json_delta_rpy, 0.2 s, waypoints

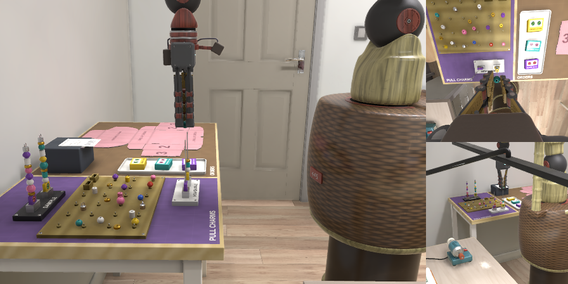R 527 -72 177, -1 0 -100, -22 -98 0, 16. Base. Camera 661 808 368, -22 -94 -27, -97 22 1

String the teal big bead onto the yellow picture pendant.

{"arm": {"position": {"x": -4.1, "y": 0.5, "z": -4.5}, "grip": 0.08}, "base": {"forward": 0.2, "left": 0.1, "turn_left": 0.0}}
